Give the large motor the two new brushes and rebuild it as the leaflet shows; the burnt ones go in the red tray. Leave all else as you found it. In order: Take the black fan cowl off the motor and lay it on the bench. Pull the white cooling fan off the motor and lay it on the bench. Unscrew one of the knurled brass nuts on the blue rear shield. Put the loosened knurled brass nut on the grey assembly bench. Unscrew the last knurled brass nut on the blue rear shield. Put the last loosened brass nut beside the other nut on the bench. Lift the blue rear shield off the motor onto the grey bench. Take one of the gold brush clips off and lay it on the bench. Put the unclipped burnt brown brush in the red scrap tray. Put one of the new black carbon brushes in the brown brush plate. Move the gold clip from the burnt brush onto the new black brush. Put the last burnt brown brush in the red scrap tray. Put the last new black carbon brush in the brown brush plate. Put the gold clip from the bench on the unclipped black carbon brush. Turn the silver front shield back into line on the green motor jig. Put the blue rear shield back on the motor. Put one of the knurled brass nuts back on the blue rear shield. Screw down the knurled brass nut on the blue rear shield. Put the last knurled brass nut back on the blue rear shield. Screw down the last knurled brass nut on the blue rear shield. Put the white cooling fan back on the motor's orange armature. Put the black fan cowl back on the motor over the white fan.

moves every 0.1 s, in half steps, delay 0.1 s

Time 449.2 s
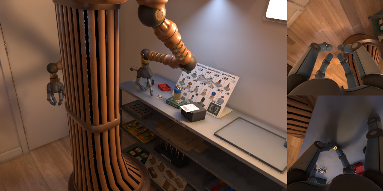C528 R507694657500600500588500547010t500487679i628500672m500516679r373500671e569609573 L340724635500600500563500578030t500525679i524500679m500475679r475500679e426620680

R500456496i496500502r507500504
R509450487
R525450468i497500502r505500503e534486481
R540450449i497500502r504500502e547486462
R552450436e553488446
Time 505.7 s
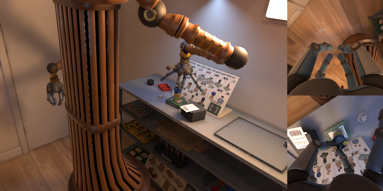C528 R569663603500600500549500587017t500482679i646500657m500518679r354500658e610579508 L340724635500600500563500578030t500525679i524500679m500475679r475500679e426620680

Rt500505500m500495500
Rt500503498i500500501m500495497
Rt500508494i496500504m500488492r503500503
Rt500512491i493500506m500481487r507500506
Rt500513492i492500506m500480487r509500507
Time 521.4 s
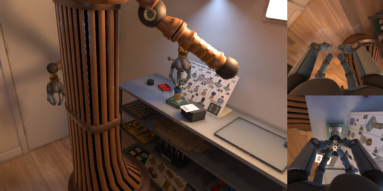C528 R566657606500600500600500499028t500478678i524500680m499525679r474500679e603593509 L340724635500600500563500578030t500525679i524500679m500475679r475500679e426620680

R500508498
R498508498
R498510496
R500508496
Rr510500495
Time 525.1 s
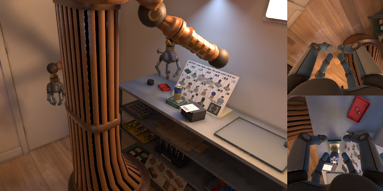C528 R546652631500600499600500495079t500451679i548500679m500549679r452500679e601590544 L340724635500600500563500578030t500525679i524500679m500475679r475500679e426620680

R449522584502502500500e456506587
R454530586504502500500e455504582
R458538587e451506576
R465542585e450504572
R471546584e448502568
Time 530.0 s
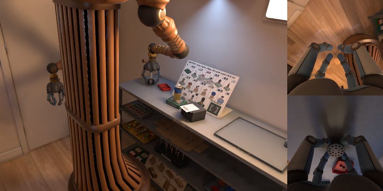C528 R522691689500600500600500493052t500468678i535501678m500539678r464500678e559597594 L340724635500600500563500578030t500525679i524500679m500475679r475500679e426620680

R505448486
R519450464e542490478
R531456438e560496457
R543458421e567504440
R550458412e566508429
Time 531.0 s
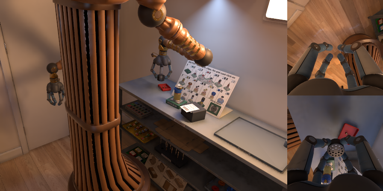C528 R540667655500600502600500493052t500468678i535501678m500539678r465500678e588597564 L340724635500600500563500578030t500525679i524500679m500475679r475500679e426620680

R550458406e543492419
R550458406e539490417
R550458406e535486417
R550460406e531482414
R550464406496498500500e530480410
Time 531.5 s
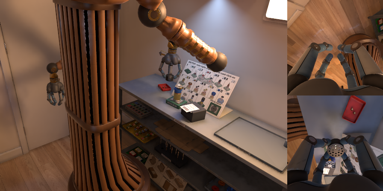C528 R553655630500600502600500493052t500468678i535501678m500539678r465500678e600595539 L340724635500600500563500578030t500525679i524500679m500475679r475500679e426620680

R550472408496494500500e524480408
R548482412496492502500i473499487m500471486r528501486e518480409
R538490429498494502500e510484429
R526498450498496500500e508488451
R514500473e504492478
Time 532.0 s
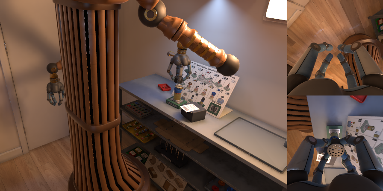C528 R565650608500600501600500498052t500468678i535500678m500539678r465500678e605590513 L340724635500600500563500578030t500525679i524500679m500475679r475500679e426620680

R505500490498498500500
hold
R498500500498500500500
R500498498
hold
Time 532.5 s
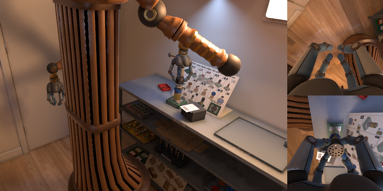C528 R566650606500600500600500499052t500468678i535500678m500539678r465500678e605589510 L340724635500600500563500578030t500525679i524500679m500475679r475500679e426620680

Rt500518491r528502485
hold
hold
hold
R496518498
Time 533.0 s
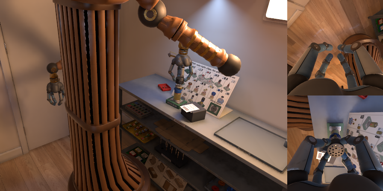C528 R566650606500600500600500499052t500468678i535500678m500539678r465501678e605589510 L340724635500600500563500578030t500525679i524500679m500475679r475500679e426620680

R492536497
R494540497
R496534498
R498520498i472501486m500470485r528501486
hold
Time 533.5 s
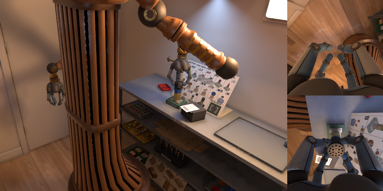C528 R565659606500600500600500499052t500468678i535500678m500539678r465501678e603593510 L340724635500600500563500578030t500525679i524500679m500475679r475500679e426620680

hold
hold
R500502498
R500506498
R498508498
R498508498
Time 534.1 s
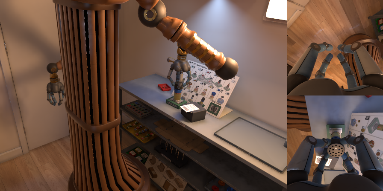C528 R565660606500600500600500499052t500468678i535500678m500539678r465501678e603593509 L340724635500600500563500578030t500525679i524500679m500475679r475500679e426620680

R500510498
R500510498
R498508498
hold
hold
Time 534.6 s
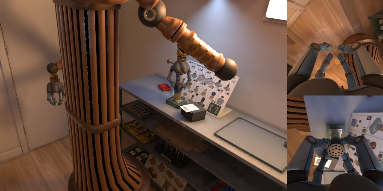C528 R565662606500600500600500499052t500468678i535500678m500539678r465501678e602594509 L340724635500600500563500578030t500525679i524500679m500475679r475500679e426620680

R500498498
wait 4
Rt500517492m499471486
hold
hold
Ri474501487m500472487r527501487
Rt500508497i487501495m500486495r513501495
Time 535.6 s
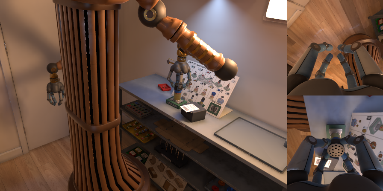C528 R565662606500600500600500499052t500468678i535500678m500539678r465500678e602594509 L340724635500600500563500578030t500525679i524500679m500475679r475500679e426620680

Rt500499500i499500500m500499500r501500500
Ri501500500m500501500r499500500
Rt500499500i501500500m500501500r499500500
Rt500499499i502500499m500501499r499500499
Rt500497499i503500499m500503499r498500499
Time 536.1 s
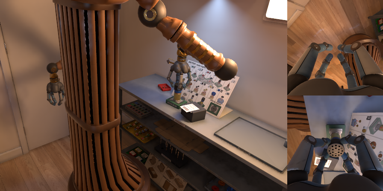C528 R565662606500600500600500499057t500466679i537500679m500541679r462500679e602594509 L340724635500600500563500578030t500525679i524500679m500475679r475500679e426620680

Rt500488500i509500500m500510500r491500500
Rt500487501i510500501m500511501r488500500
Rm500507501r492500501
Rm500501500r497500500
Rm500498500
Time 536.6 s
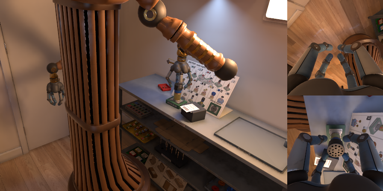C528 R565662606500600500600500499080t500452679i548500679m500551679r452500679e602594509 L340724635500600500563500578030t500525679i524500679m500475679r475500679e426620680

Rm500497500
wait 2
R498484498
R498466496
R501444490500496500500
R506428480500490500500e521466492
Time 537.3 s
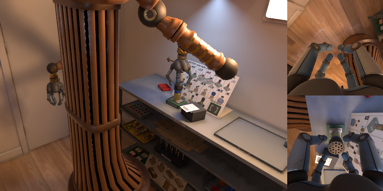C528 R565657606500600500600500499078t500452679i548500679m500549679r452500679e603593509 L340724635500600500563500578030t500525679i524500679m500475679r475500679e426620680

R513424463500482500500e527452470
R521428444500474500500e522448452
R524430436500470500500e519446441
R524432434498470502500e517444437
R524432434498468502500
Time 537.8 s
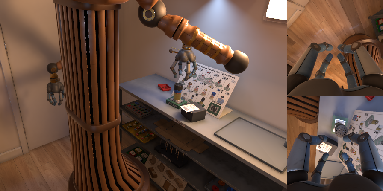C528 R570637594500600501598499521078t500452679i548500679m500549679r452500679e608581499 L340724635500600500563500578030t500525679i524500679m500475679r475500679e426620680

R524432436498468500500e509440439
R521436440498470500500e515410439
R519442445498474502500e513404443
R514454457498480502500e504436456
R511470471500486500500
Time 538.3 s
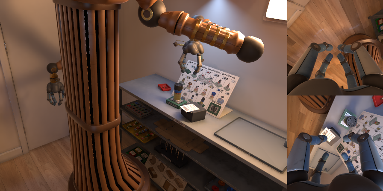C528 R575620578500600500589500546078t500452679i548500679m500549679r452500679e611561482 L340724635500600500563500578030t500525679i524500679m500475679r475500679e426619680

R505484484
hold
hold
hold
hold
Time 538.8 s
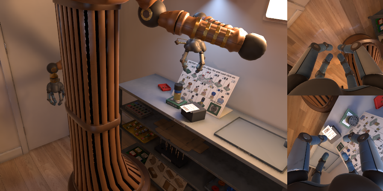C528 R576617575500600501586500550078t500452679i548500679m500549679r452500679e610557477 L340724635500600500563500578030t500525679i524500679m500475679r475500679e426620680

hold
hold
hold
hold
hold
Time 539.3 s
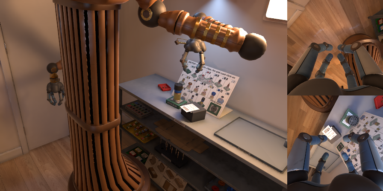C528 R576617575500600500586500550078t500452679i548500679m500549679r452500679e610557477 L340724635500600500563500578030t500525679i524500679m500475679r475500679e426620680

hold
hold
hold
hold
hold
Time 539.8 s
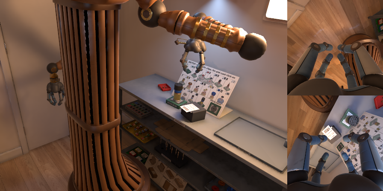C528 R576617575500600500586500550078t500452679i548500679m500549679r452500679e610557477 L340724635500600500563500578030t500525679i524500679m500475679r475500679e426620680

done
